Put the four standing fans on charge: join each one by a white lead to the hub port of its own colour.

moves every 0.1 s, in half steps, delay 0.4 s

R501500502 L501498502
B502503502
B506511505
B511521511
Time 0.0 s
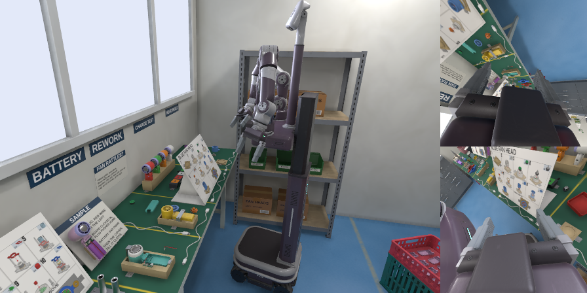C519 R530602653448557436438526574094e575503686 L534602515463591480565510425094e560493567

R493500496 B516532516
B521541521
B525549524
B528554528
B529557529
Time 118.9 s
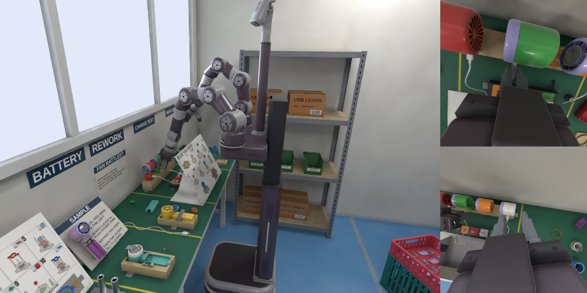C519 R431607666433574496488495599034e505506652 L418659605466594507519499598011e465545582

hold
L502498499
L502498499
hold
R501498496
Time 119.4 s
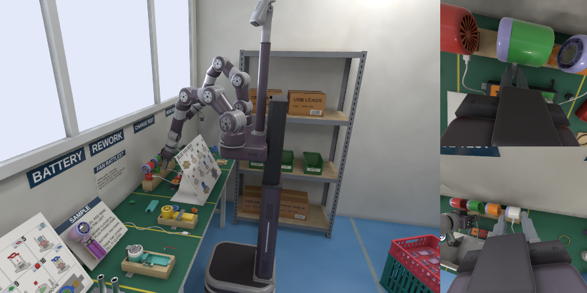C519 R432605666428569489486500599034e505506654 L418660606466594507520500598011e465544583

hold
hold
hold
hold
L498500499
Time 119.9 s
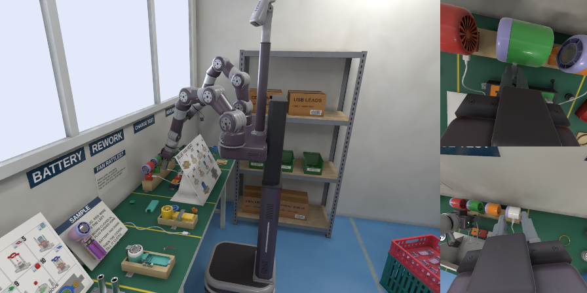C519 R432605666429569490486500599034e505506654 L418659606466594507520500598011e465544583

L493502498
L493504498
L496504499
L496502499
L496502499
L504498499
hold
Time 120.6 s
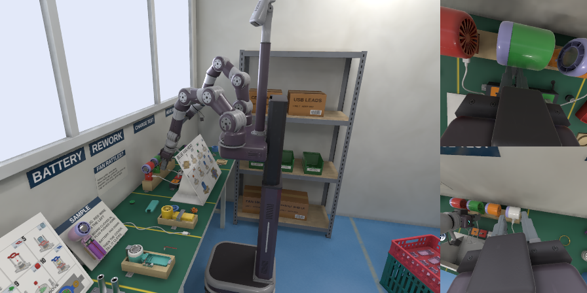C519 R432605666429569490486500599034e505506654 L416660606466594507520500598011e463546583

hold
L501498498
hold
hold
hold
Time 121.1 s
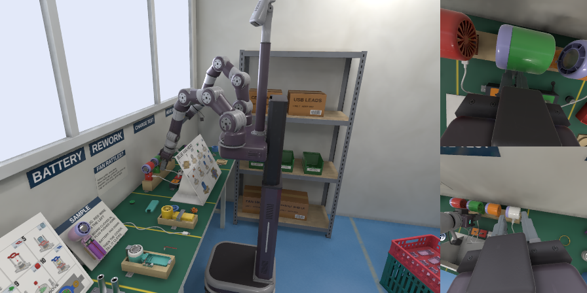C519 R432605666429569490486500599034e505506654 L416661606466594507520500598011e463546584

L499496498
L496496499
L492498500
L492498500
L490498501501502502500
L488498501
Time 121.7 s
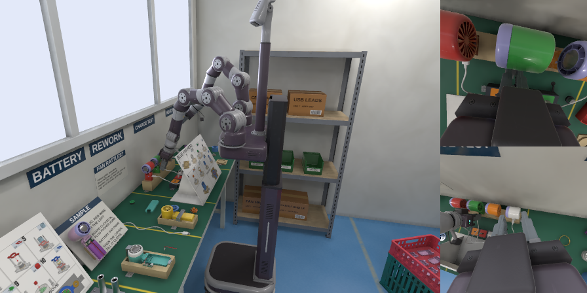C519 R432605666429569490486500599034e505506654 L415661606466594507520500598011e463546584

L486498502
L482498503
L480498504
L480498504
L478498504
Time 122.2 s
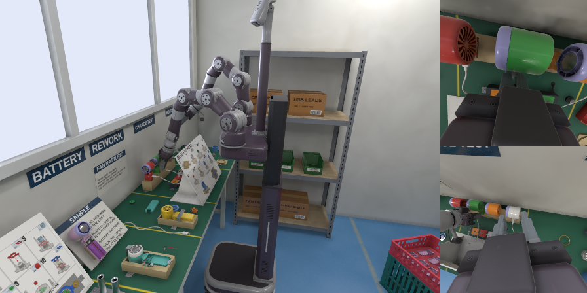C519 R432605665428569490486500599034e505506654 L415661607466594507521500598011e461546584

L476498505
L473498506
L496502499500500500500
L496500499501500502500
hold
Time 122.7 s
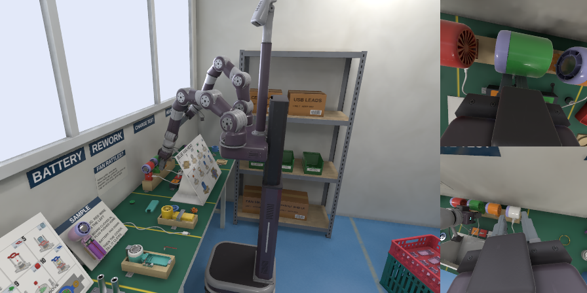C519 R433604665428569490486500599034e505506654 L414660607467594507521500598011e460546585

hold
hold
hold
hold
L496498501501500504500
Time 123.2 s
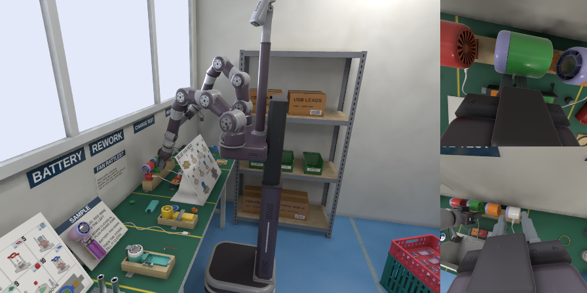C519 R432605666429569490486500599034e505506654 L414661607467594507521500598011e460545584

L500498500
hold
L502498499
L504498499
L505498496
